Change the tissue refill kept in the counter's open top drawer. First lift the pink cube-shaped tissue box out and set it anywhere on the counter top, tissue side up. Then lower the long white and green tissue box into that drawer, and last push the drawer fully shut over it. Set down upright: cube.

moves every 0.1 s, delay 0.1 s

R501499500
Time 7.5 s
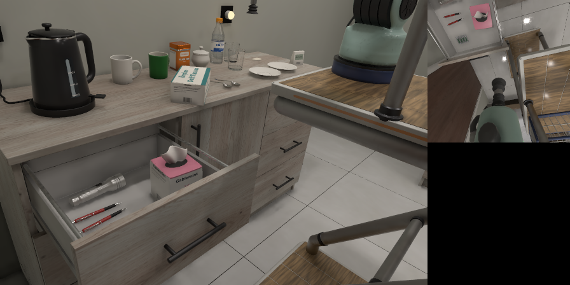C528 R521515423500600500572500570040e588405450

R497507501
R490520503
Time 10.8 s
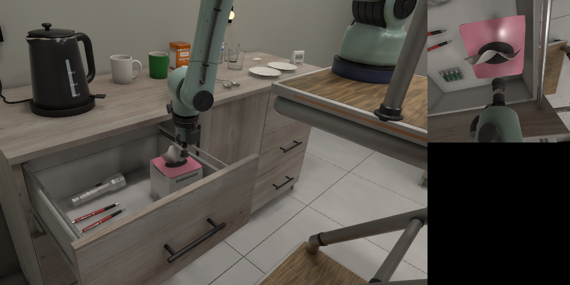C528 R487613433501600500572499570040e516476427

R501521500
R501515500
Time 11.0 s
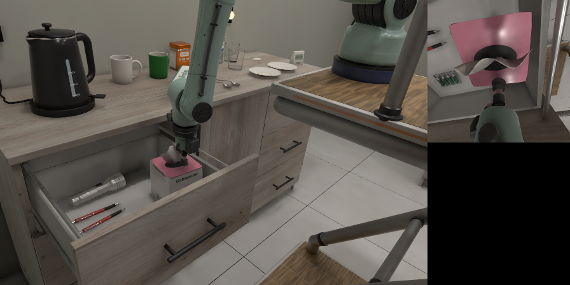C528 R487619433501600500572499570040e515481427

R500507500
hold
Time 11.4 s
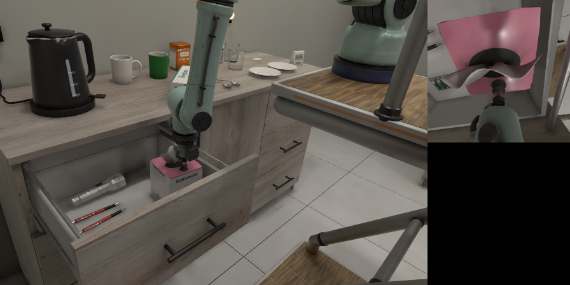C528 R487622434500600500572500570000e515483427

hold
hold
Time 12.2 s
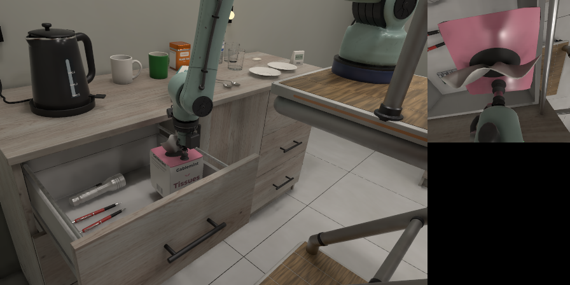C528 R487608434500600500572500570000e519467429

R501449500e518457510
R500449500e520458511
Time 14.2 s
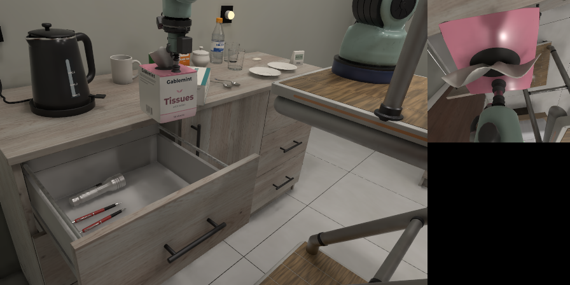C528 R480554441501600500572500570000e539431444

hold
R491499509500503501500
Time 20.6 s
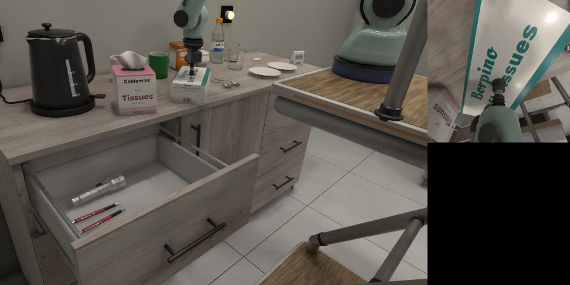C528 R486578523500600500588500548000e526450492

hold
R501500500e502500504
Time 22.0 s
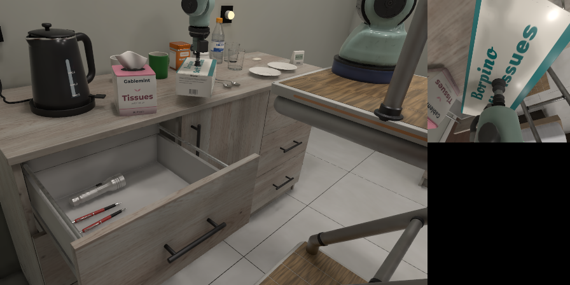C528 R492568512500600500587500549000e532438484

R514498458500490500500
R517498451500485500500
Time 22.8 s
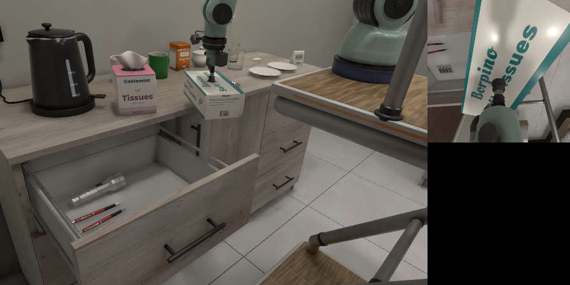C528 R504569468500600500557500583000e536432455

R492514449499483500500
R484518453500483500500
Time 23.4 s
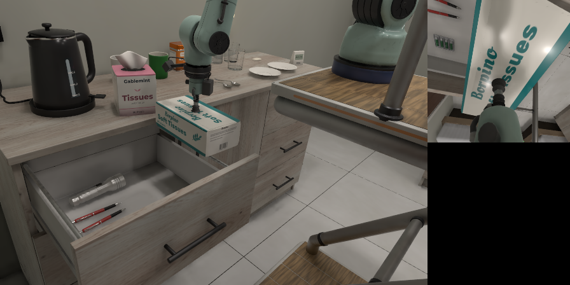C528 R490584440501600500524500597000e527447438

R476539476
R481545482
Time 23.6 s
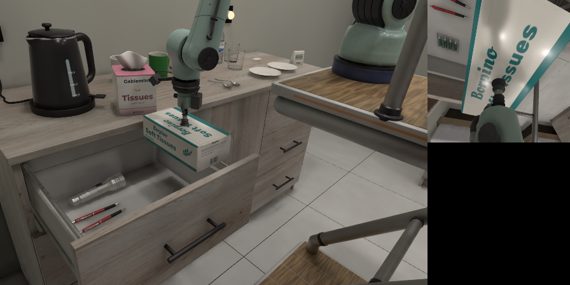C528 R484592434500600500522500598000e522456434

R489549489
R495552494
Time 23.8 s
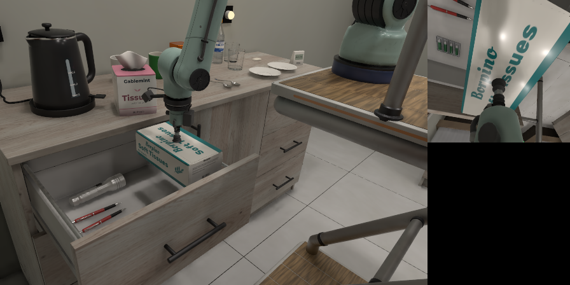C528 R481603431500600500522500598000e518467431

R498553499
R500552500
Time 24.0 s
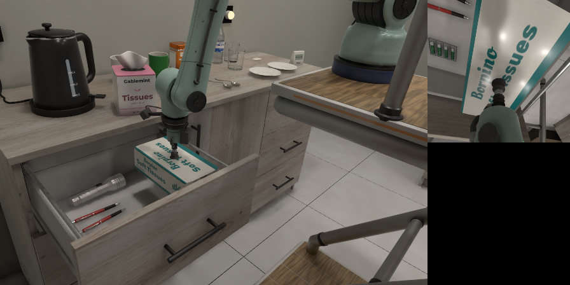C528 R481616431500600500522500598000e515478429

R501546500
R501537500
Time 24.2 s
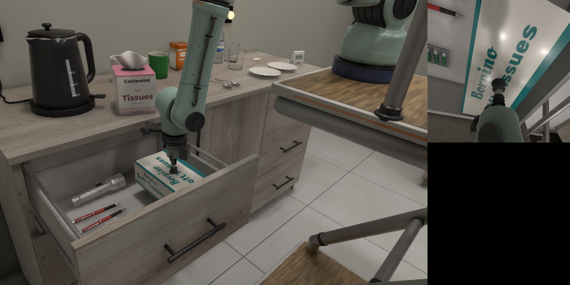C528 R481626430500600500522500597000e513488428

R501525501
R501515500
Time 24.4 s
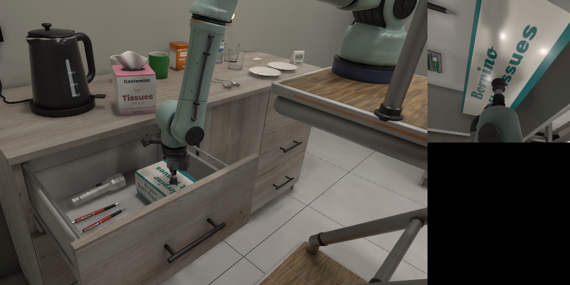C528 R481633431500600500522500597000e512494428

R501506500
hold
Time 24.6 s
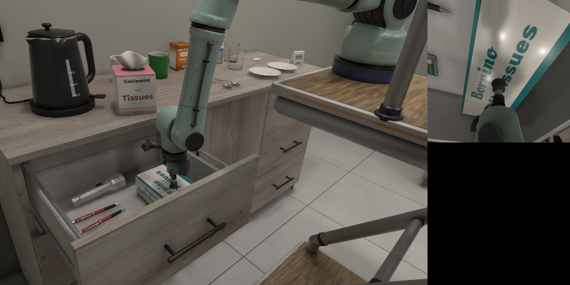C528 R481634431500600500522500597000e512496427

hold
R500501500500499500530
hold
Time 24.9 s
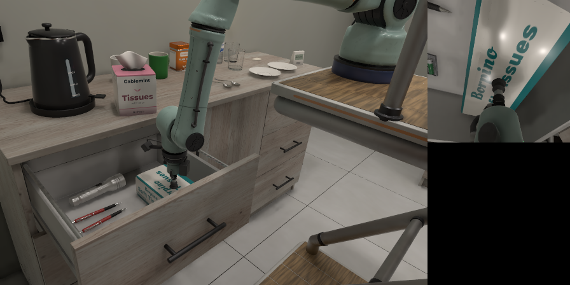C528 R481634431500600500522500598000e512496427

R500500500500500500500
hold
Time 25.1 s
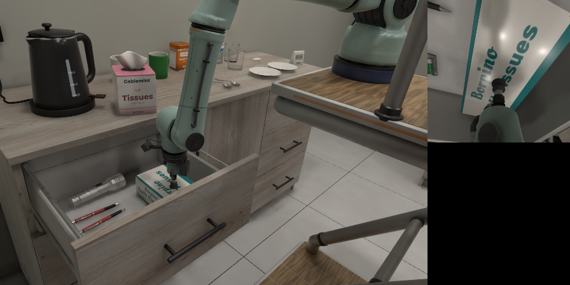C528 R481635431500600500522500598040e512496428

hold
hold
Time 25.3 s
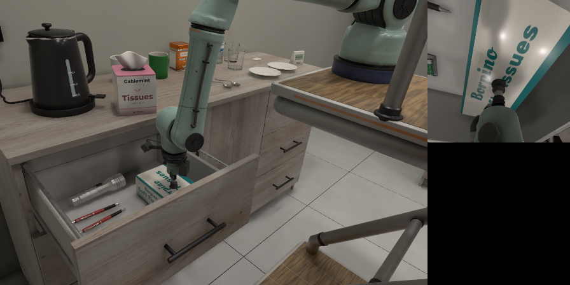C528 R481635431500600500522500598040e512496428

R501500500
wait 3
R498488497500499499500
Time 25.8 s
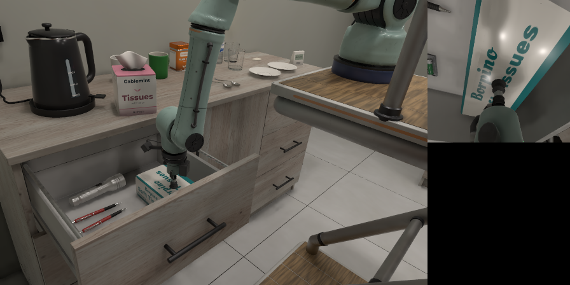C528 R481635431500600500522500598040e512496427

R495476495501498498500
R494470494504494494500e501478505
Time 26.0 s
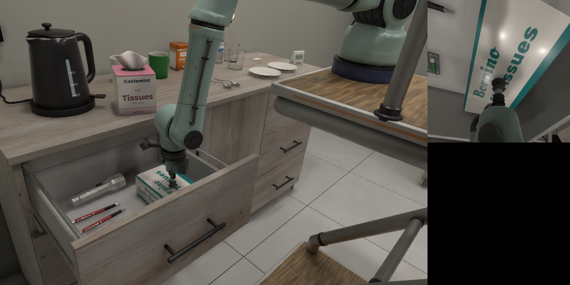C528 R479630430502600501521499598040e512492428

R494468493507491489500e501482507
R494468493509490488500e502486503
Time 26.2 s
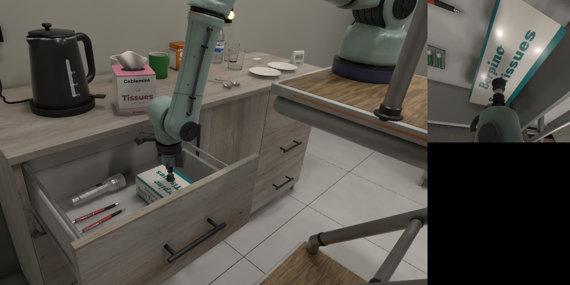C528 R478623428509599506513493599040e512488429

R494468492510489489500
R494468492511488490500
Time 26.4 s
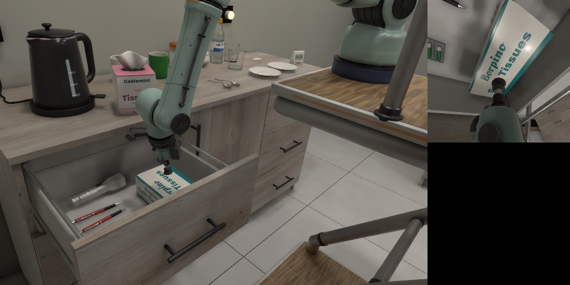C528 R476616426517598515504485599040e513485429

R495468492512489491500
R497470491513489492500
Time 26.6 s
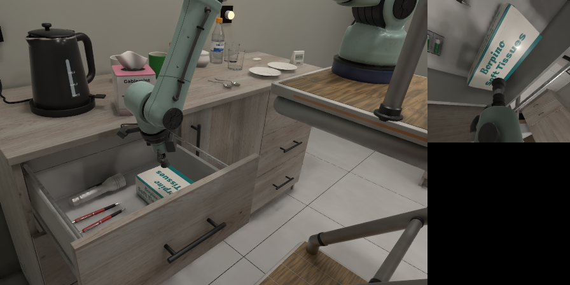C528 R475609425522594525494476597040e515483426

R498471488514489494500
R501472484515489495500
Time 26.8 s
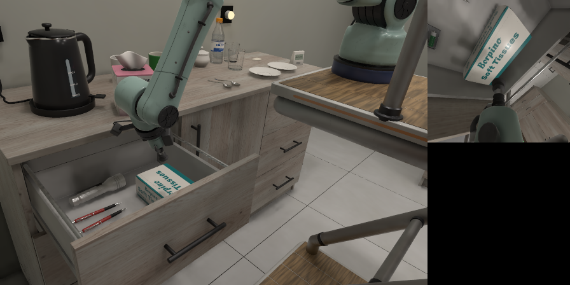C528 R474603422524590536485467593040e517483422

R504475481515488496500
R508479479515488498500
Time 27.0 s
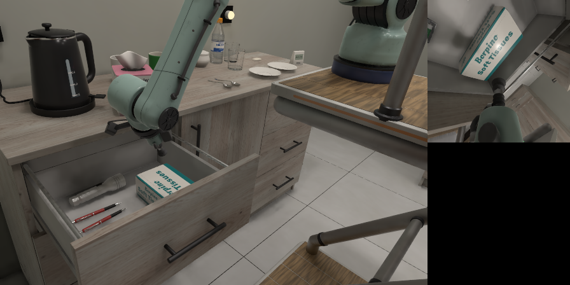C528 R475598418523585548475457587040e520482415

R511483477515489499500
R513487475514489500500
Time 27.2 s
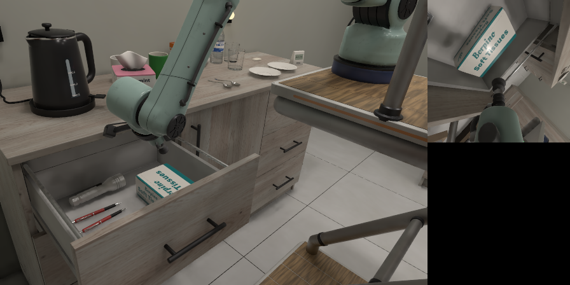C528 R477594413519578559468448579040e524483408

R514490475514488501500
R515493476514488503500
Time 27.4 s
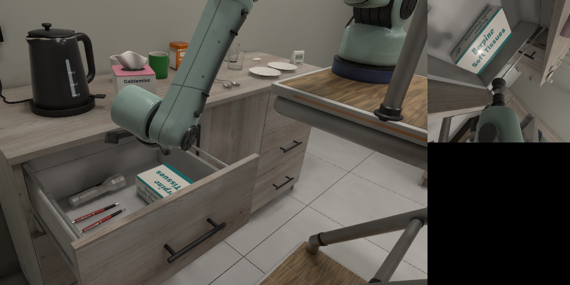C528 R480592407512572569461440570040e529484401

R516496476514488504500
R517498476514488505500
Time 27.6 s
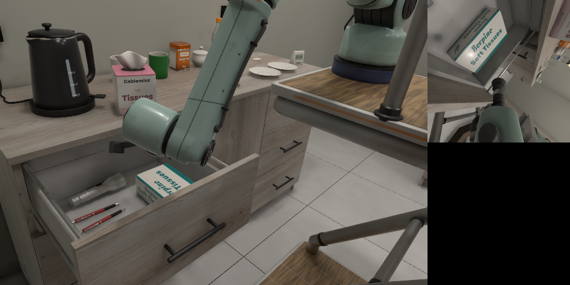C528 R483591402504564577457432559040e534486394

R517499476513488506500
R517499477512488507500
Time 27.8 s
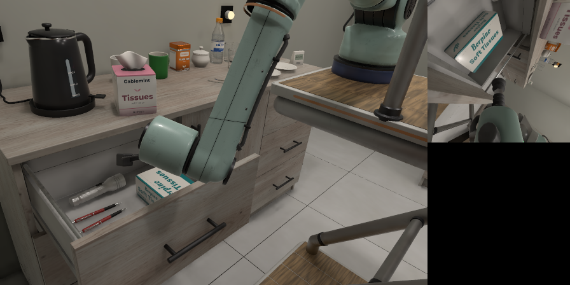C528 R486591396494556583455424548040e540489388

R517499478512487507500
R516500478511487508500
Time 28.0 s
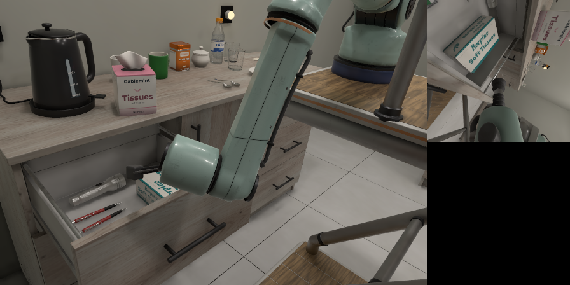C528 R490591391483548586455418536040e547492382

R516501478511487509500
R515504478510487510500
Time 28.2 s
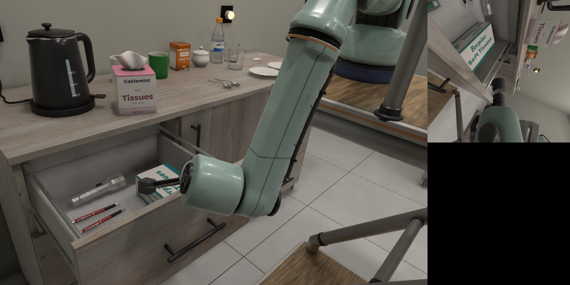C528 R493591386471539587458413525040e553495377

R514509481509487510500e521521486
R511514485508487510500e509523493
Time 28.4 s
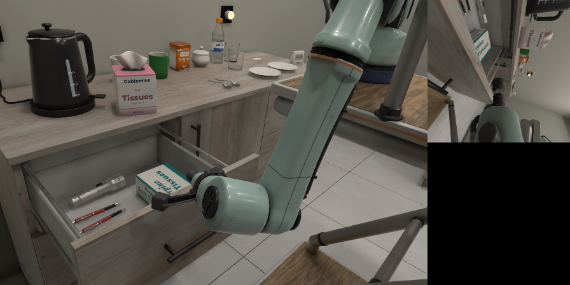C528 R496593382460530586463408515040e558500373

R507519490508487511500e502526498
R504523494507487511500e502530499
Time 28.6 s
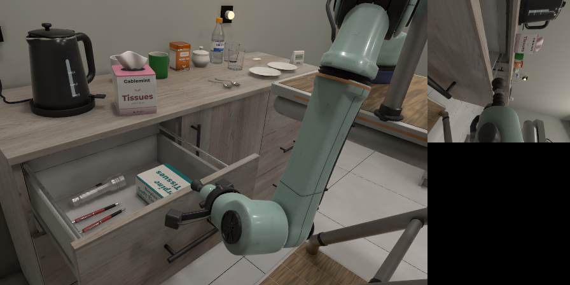C528 R498597379449521584470405506040e559506373

R502524498506487511500e503531500
R501523501505487511500e502530501
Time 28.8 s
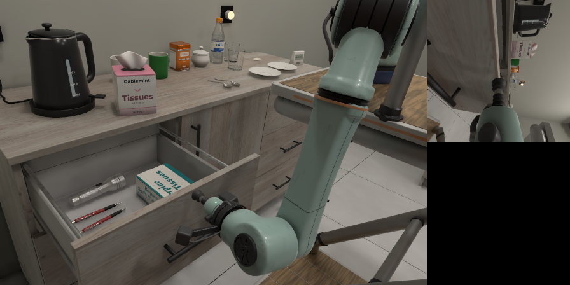C528 R498603379440513579478403498040e560513373

R501520502504488510500e501527503
R501512501502492506500e500517502
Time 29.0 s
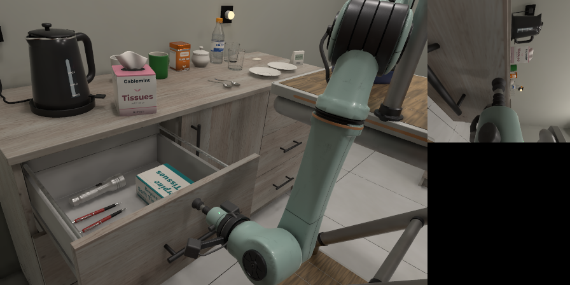C528 R498608379432505573486401494040e560519373

hold
hold
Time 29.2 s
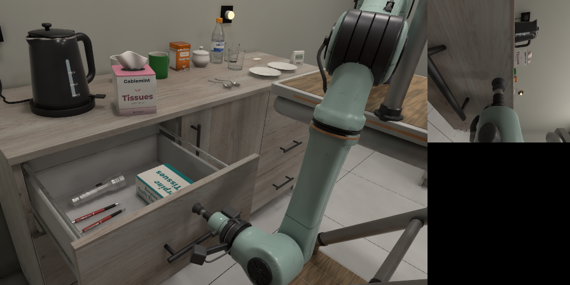C528 R498609379430504571487401493040e560520373

hold
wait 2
R501499502
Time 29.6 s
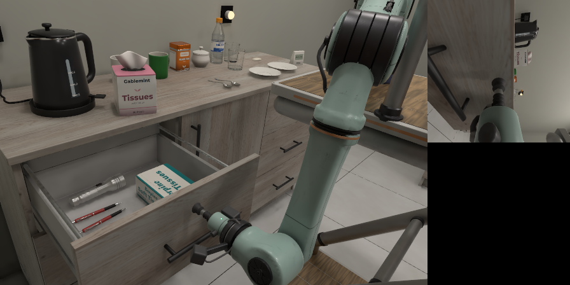C528 R498609379430504571487401493040e560520373

R501499502500500501500
hold
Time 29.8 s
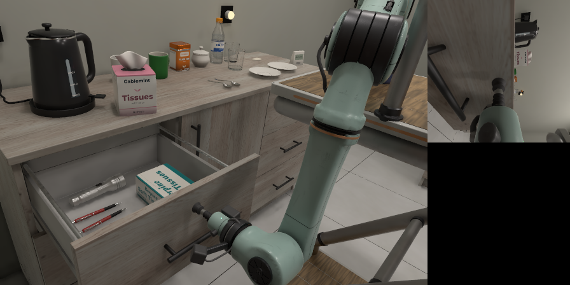C528 R498609380430503571488401493040e560520373

hold
R494499508
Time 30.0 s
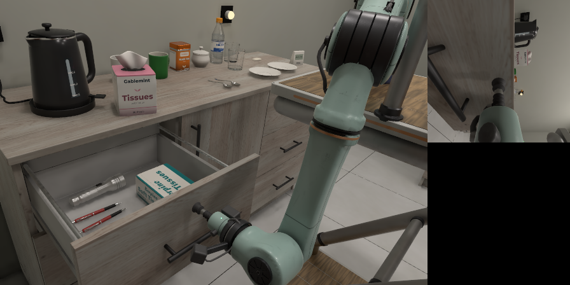C528 R498609380430503571488401493040e560520373

R486500516
R481499520
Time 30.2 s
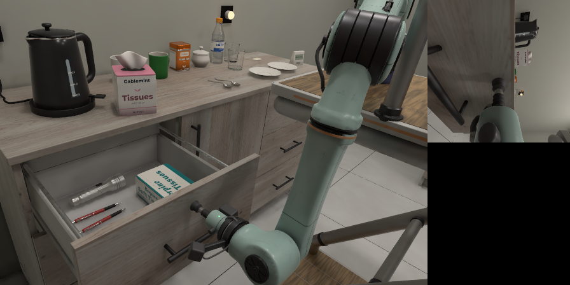C528 R495609383430503571488401493040e558520374

R477499523
R472499530
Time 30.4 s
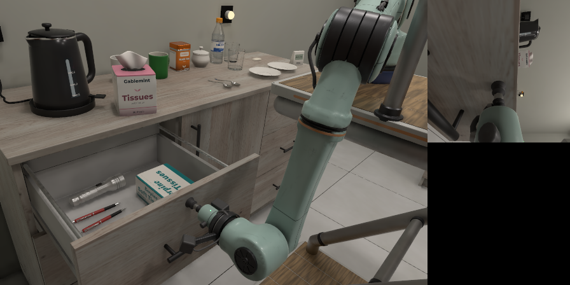C528 R491609387430503571488401493040e555520376

R464498538
R463498539
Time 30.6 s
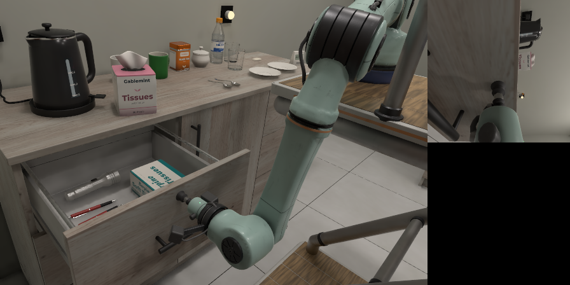C528 R483609395430503571488401493040e551520379

R464498538
R464499539
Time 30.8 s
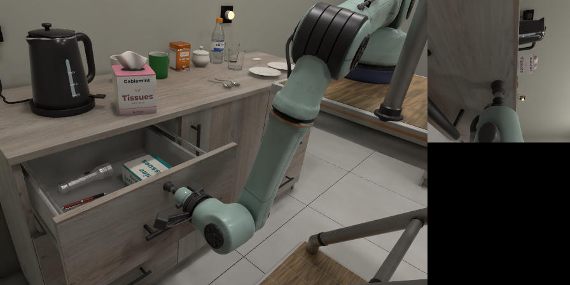C528 R475609403430503571488401493040e546520382

R464499539
R464499539
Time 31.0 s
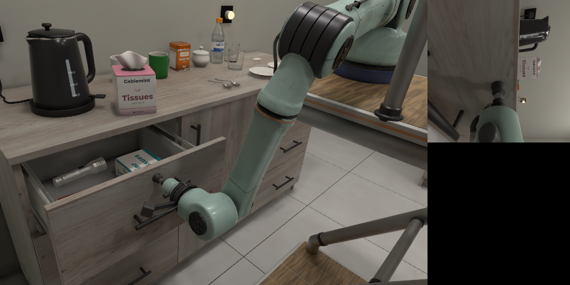C528 R468609411430503571488401493040e542521386

R463498539e475504524
R463498539
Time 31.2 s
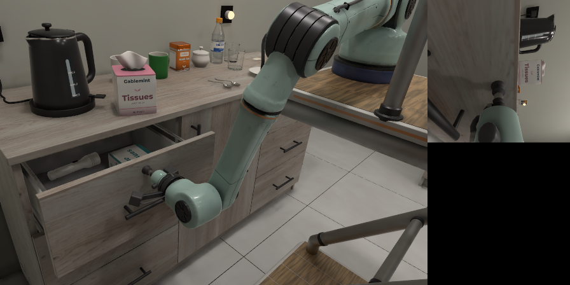C528 R460609419430503571488401493040e536522391

R464498538
R465498538
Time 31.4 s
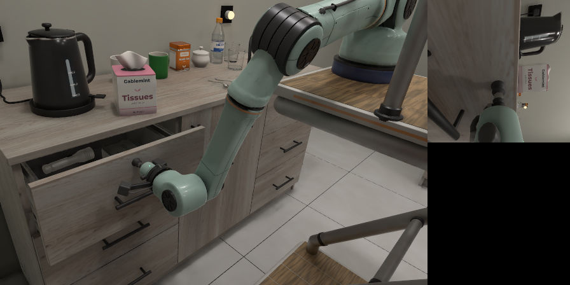C528 R452609427430503571488401493040e532523396

R466499536
R472499530
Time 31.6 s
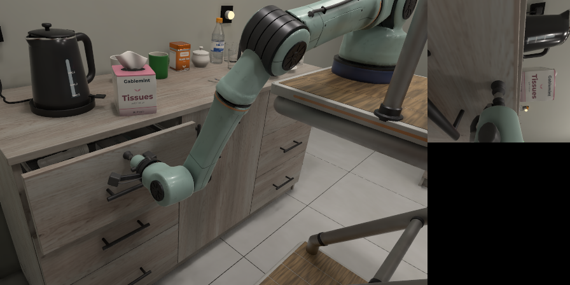C528 R444609434430503571488401493040e528525401

R479498523
R484498518
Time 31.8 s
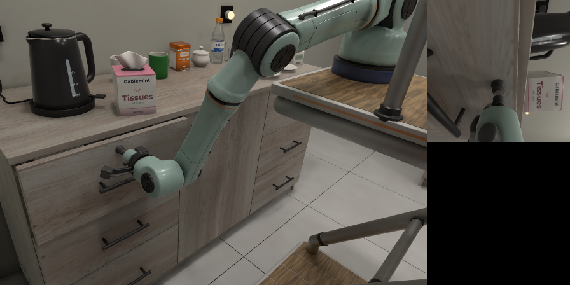C528 R440609439430503571488401493040e526527405

R487498514
R493498508
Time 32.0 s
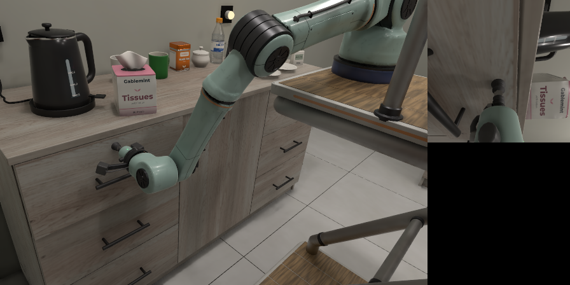C528 R436609443430503571488401493040e524528408

hold
hold
